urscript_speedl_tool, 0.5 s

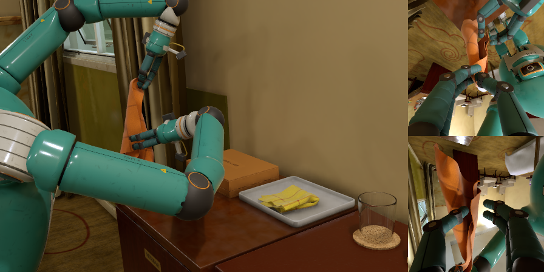R -198 327 1229, -83 28 48, -50 0 -86, 26, tips 0 -22 145, 12 21 147, -12 20 147. L -185 180 1276, -48 88 -1, -14 -8 -99, 0, tips 0 0 144, 12 1 145, -12 -5 147. Base. Camera 520, -2 26 97, 100 7 0

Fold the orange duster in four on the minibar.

speedl(in_tool([0.004, -0.005, 0.006, 0.00, 0.00, 0.00]), a=5) # right
rq_move(224) # right
set_thumb([0.000, 0.011, 0.000]) # right
set_index([0.000, -0.010, -0.001]) # right
set_middle([0.000, -0.011, 0.000]) # right
speedl(in_tool([0.000, 0.000, 0.000, 0.00, 0.00, 0.00]), a=5) # left
rq_move(255) # left
set_thumb([0.000, 0.000, 0.000]) # left
set_index([0.000, 0.000, 0.000]) # left
set_middle([0.000, 0.000, 0.000]) # left
set_base([0.000, 0.000, 0.000])
